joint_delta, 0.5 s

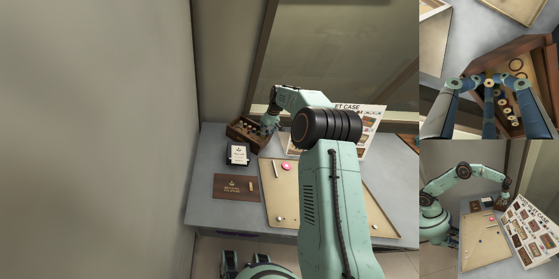R joints 4 49 56 0 66 -88, 639 -50 84, 1 -2 -100, 10 100 -2, 14, tips 0 -15 146, 13 8 146, -13 7 146. Torso joints 268. Base. Camera 51 217 665, 66 6 -75, 9 -100 0

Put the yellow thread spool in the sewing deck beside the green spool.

R500500500500500500508t500495500i503502500m497502500 B500500500
